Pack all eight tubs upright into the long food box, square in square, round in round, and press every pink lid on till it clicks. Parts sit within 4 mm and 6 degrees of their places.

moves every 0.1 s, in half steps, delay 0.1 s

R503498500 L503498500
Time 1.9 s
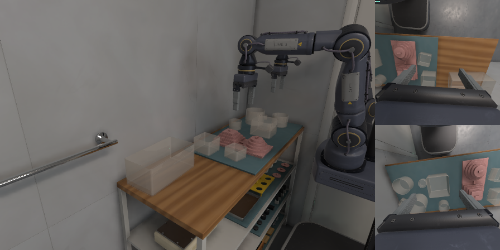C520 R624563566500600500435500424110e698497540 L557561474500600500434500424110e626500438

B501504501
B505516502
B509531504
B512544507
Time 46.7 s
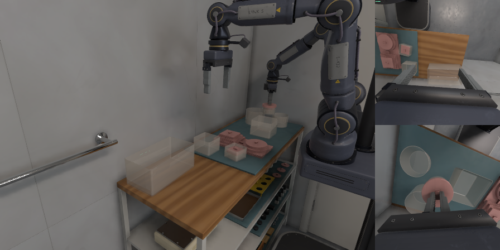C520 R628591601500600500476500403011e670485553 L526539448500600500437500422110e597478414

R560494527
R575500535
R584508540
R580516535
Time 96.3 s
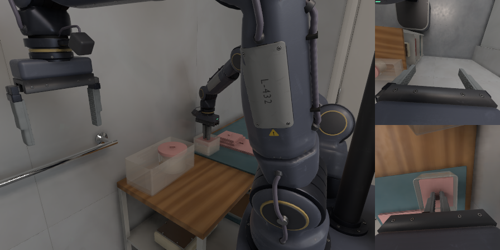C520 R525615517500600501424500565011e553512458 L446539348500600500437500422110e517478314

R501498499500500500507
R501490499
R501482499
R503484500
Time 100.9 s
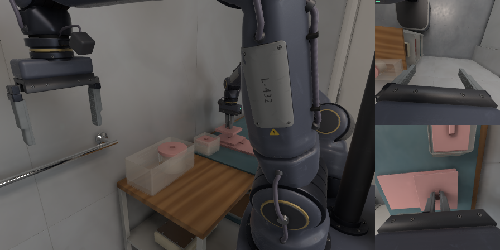C520 R555606537500600500422500563011e569511471 L446539348500600500437500422110e517478314

R459468421
R464480430499502499500
R474496448499502499500
R486508467
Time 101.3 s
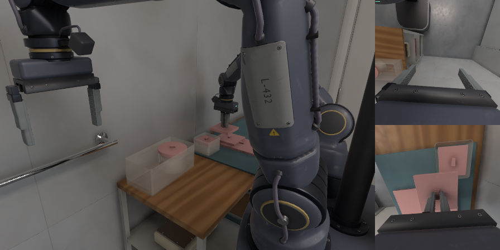C520 R546600522500600500424500565011e567500459 L446539348500600500437500422110e517478314

R494508484
hold
hold
hold
R482496495503500500500
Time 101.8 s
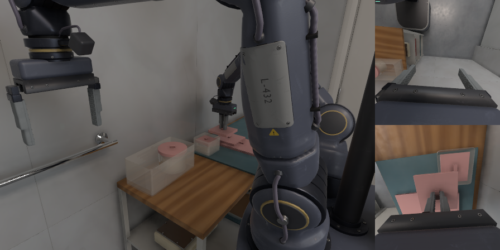C520 R545602519500600500424500565011e565499457 L446539348500600500437500422110e517478314

R458494492507502502500
R433500488510500502500
R421510485511500501500
R430518488510500502500
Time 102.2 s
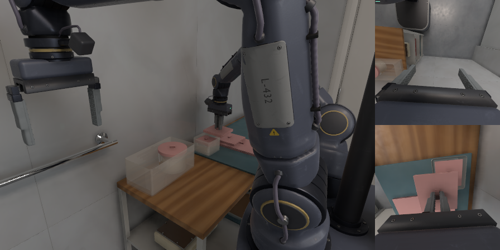C520 R537601517500600504424497565011e562500454 L446539348500600500437500422110e517478314

R451522490507500502500
R475522496
R493520498501500501500
R501512504
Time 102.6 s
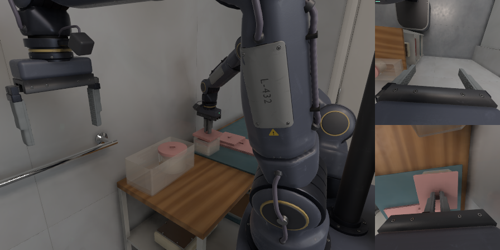C520 R525606516499600509424494565011e555504452 L446539348500600500437500422110e517478314

R502506509
R501500510
R501500510
R501502507494500500500
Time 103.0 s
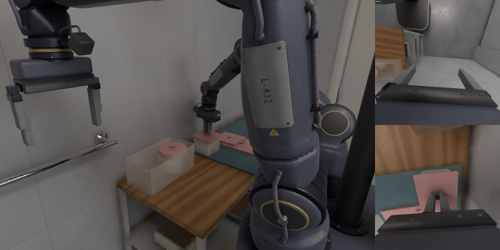C520 R525608517499600509424493565011e554505453 L446539348500600500437500422110e517478314

R503506503489500499500
R504506502487500501500
R503508500489500499500
R501512499
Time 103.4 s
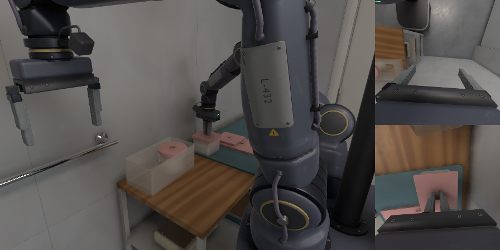C520 R525609518499600503424497565011e555508457 L446539348500600500437500422110e517478314

R501516499
R501516499
R501520499
R501522499
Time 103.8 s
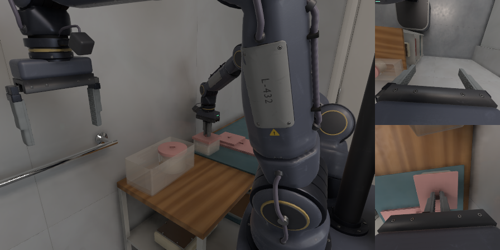C520 R525611518500600500424500565011e555510459 L446539347500600500437500422110e517478314

hold
hold
R508490500
R520460504
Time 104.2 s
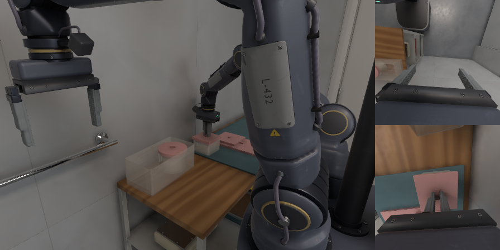C520 R525611518500600500424500565011e554510459 L446539347500600500437500422110e517478314

R542426511
R566414513
R585422520
R598440525e550464501
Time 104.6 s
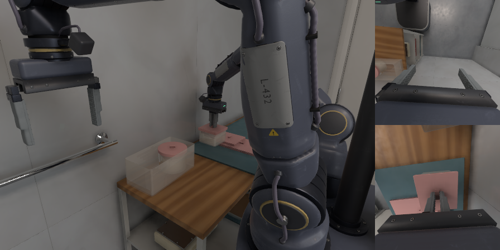C520 R535597520499600500424499565011e561502457 L446539348500600500437500422110e517478314

R602458526
R605466526
R608470527
R611472527500498500500
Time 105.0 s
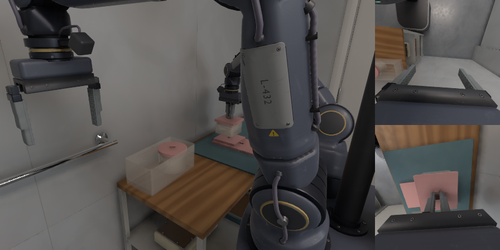C520 R556589526499600500424499565011e572495458 L446539348500600500437500422110e517478314

R608476527
R609476528
R608474527
R609474525
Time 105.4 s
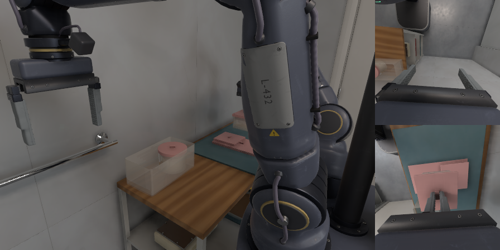C520 R579584532499600500424499565011e583492461 L446539348500600500437500422110e517478314

R608476527
R609476528
R608478527
R608482527501500499500
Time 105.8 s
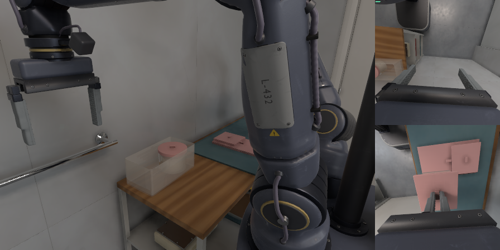C520 R602579538499600500424500565011e593493464 L446539348500600500437500422110e517478314

R604488525
R595498522
R570510515
R539518508500498500500
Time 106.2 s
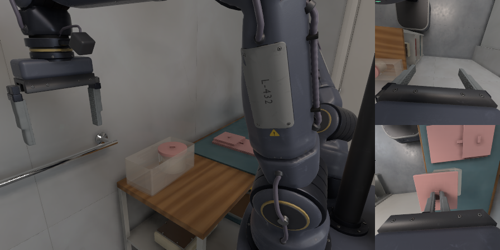C520 R622578543500600500424500565011e601497470 L446539348500600500437500422110e517478314

R515512502
hold
hold
hold
hold
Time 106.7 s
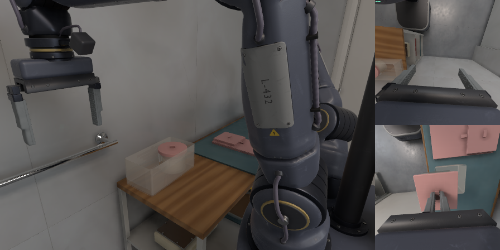C520 R625581544500600500423500564011e603499473 L446539348500600500437500422110e517478314

R490492507
R478490517
R462498529
R451512536
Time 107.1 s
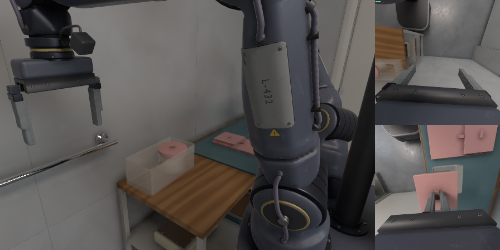C520 R622580547500600500423500564011e602500473 L446539348500600500437500422110e517478314

R457526530
R473534521500502500500
R491540508
R499546501
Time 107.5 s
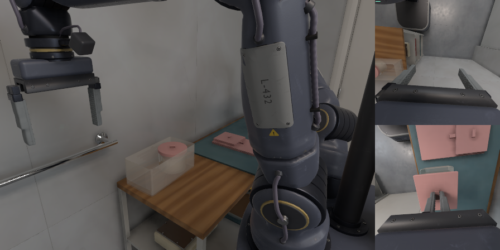C520 R615586553500600499424500564011e599507478 L446539348500600500437500422110e517478314

R500556497
R500564497e488526516
R500566497
R500562497
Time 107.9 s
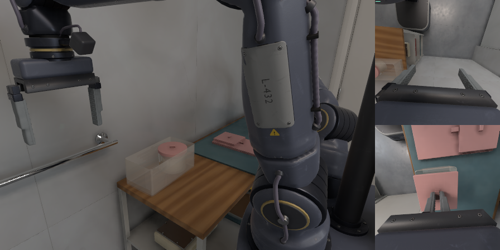C520 R615599553500600500424500565011e597511482 L446539348500600500437500422110e517478314

R502550496
R501534499
R501518499
R500508497500500500510
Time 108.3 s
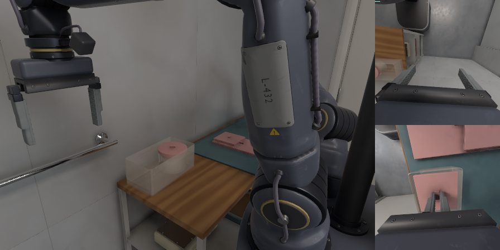C520 R615609553500600500424500565011e597516484 L446539348500600500437500422110e517478314

R500500497500500500505
hold
hold
hold
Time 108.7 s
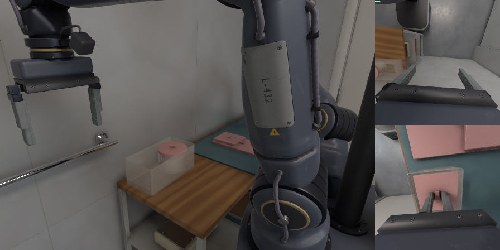C520 R615610553500600500424500565021e597517485 L446539348500600500437500422110e517478314

hold
R500496497500500500512
R500488497
R500480497
R501484499
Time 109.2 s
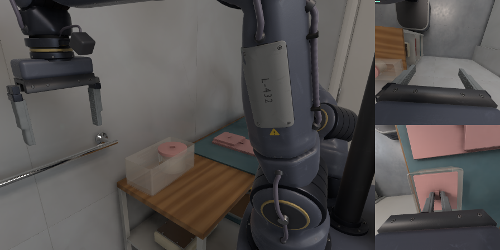C520 R615609553500600499424500565016e597517485 L446539348500600500437500422110e517478314

hold
hold
hold
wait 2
R485476495
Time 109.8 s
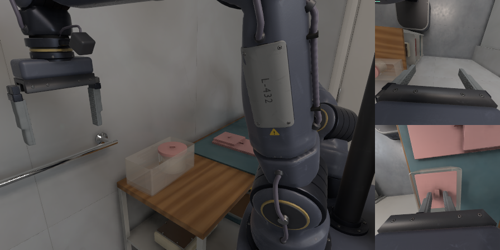C520 R615607553500600499424500565028e597516484 L446539348500600500437500422110e517478314

R466458493
R437460487500498500500
R412478483
R399494484
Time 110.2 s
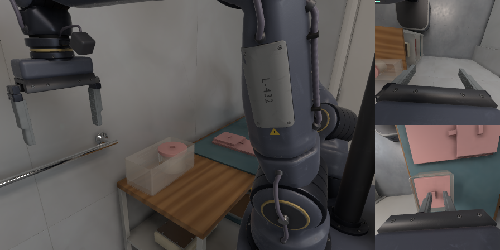C520 R608601552500600500423500564028e594512481 L446539348500600500437500422110e517478314

R395506482
R398514482500498500500
R400516482
R400522482
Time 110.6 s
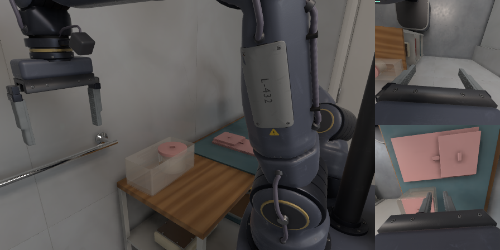C520 R586602549500600499423500563028e583510478 L446539348500600500437500422110e517478314

R400528482
R412538486
R426544486501498501500
R454544491
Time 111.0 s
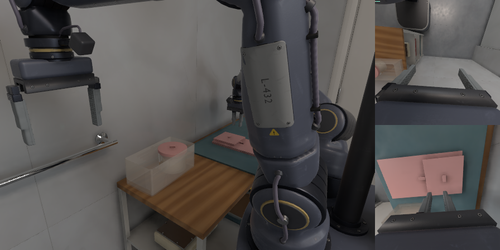C520 R566608546500600499422501563028e573514476 L446539348500600500437500422110e517478314

R478536496
R493520498
R499506499
hold
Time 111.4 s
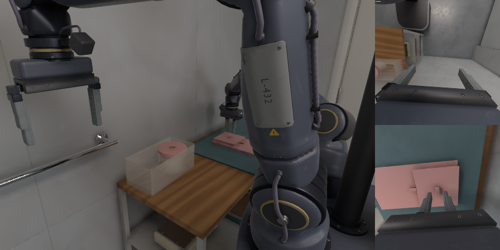C520 R559616545500600500422500563028e570519477 L446539348500600500437500422110e517478314

hold
R501512499e489514502
R501528499e488522505
R501534499
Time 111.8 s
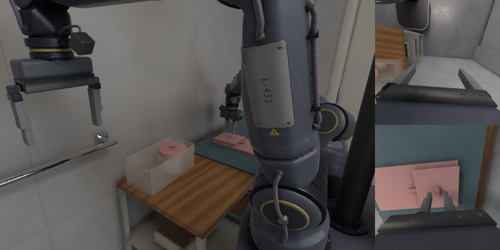C520 R559618544500600500422500563028e569520477 L446539348500600500437500422110e517478314

R503528500
R501518499
R501508499
hold
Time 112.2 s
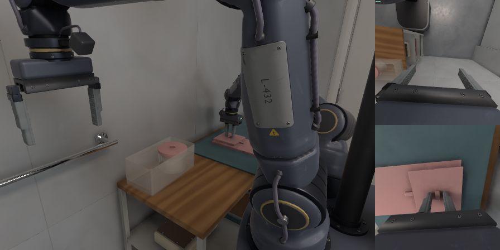C520 R559623545500600500422500562028e568523478 L446539348500600500437500422110e517478314

hold
R501498499500500500472
hold
hold
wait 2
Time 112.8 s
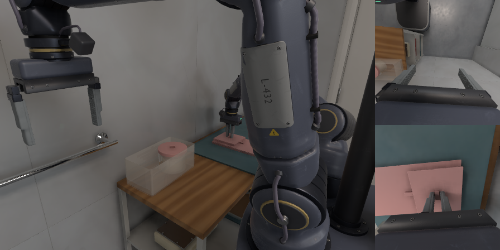C520 R559623545500600500422500563012e568524478 L446539348500600500437500422110e517478314

hold
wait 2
R504468499
R507432499
R517404504
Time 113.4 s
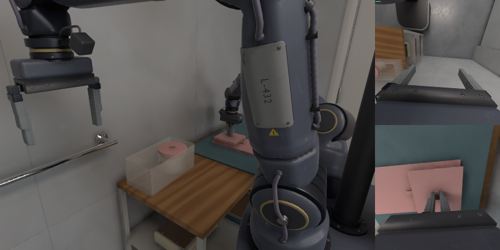C520 R559619545500600500422500563011e568522478 L446539348500600500437500422110e517478314

R529396509
R549402515
R568416522
R588444528500502500500
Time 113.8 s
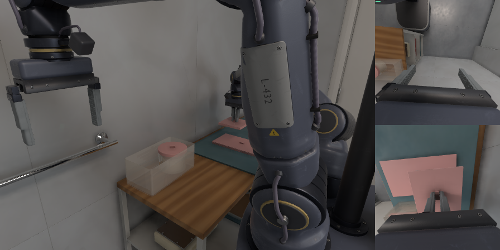C520 R567599547500600500422500563011e574512475 L446539348500600500437500422110e517478314

R602466535
R610488538
R610500538
R603508533
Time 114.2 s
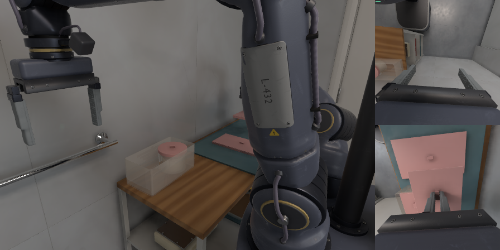C520 R588593555499600500423500563011e585511479 L446539348500600500437500422110e517478314

R595510530
R571510522
R549510515501502499500
R522506507
